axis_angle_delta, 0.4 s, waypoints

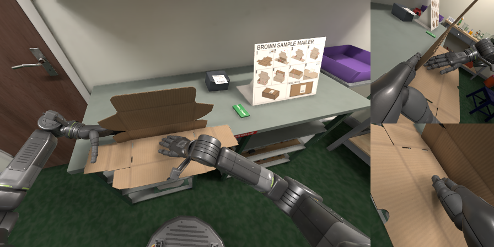R 370 53 826, 4 3 -100, 67 74 5, 30, tips 56 104 74, 27 144 97, 4 153 102, -17 144 97, -39 119 90. L 356 274 916, -59 -70 -41, -77 63 3, 96, tips 17 31 114, 25 -149 90, 3 -154 102, -18 -146 96, -38 -123 85. Base. Head 3 45. Camera 100 6 1357, 66 4 -75, 6 -100 0

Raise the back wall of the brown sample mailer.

right position: -0.1 -0.3 -0.7; rotation: -0.65 0.73 -0.21 2.9; gripper: 1.4; thumb: 0.0 0.0 0.0; index: 0.0 0.0 0.0; middle: -0.3 -1.0 0.9; ring: 0.0 0.0 0.0; little: -0.1 0.4 -0.5
left position: 2.5 -0.5 2.9; rotation: -0.33 0.86 0.39 18.6; thumb: 0.0 0.0 0.0; index: 0.2 0.5 0.6; middle: 0.5 0.3 0.4; ring: 0.0 -0.2 -0.3
base: 0.0 0.0 0.0
